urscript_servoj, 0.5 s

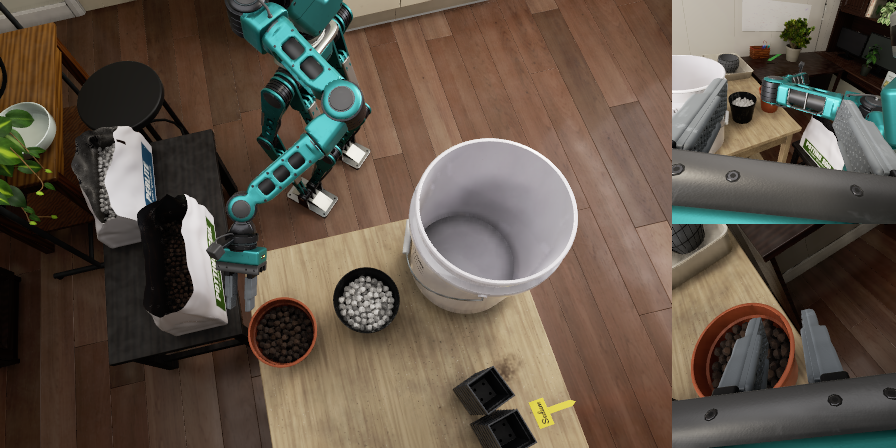R joints 83 12 106 97 -22 -47 110, 342 -739 221, 39 -77 -51, -92 -38 -12, 32. L joints 67 37 2 135 -70 74 18, 260 98 618, 19 -98 -7, -98 -19 -3, 94. Torso joints 242. Camera 691 -786 1257, -24 27 -93, 84 54 -6
servoj([1.4453, 0.2009, 1.8425, 1.6865, -0.3768, -0.8142, 1.9206]) # right
rq_move(169) # right
servoj([1.1733, 0.6509, 0.0427, 2.3492, -1.2214, 1.2839, 0.3216]) # left
rq_move(0) # left
set_torso([0.242])

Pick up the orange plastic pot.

servoj([1.4718, 0.2199, 1.8184, 1.6824, -0.5841, -0.9434, 1.9362]) # right
servoj([1.1638, 0.6507, 0.0465, 2.3546, -1.2219, 1.2834, 0.3190]) # left
set_torso([0.245])
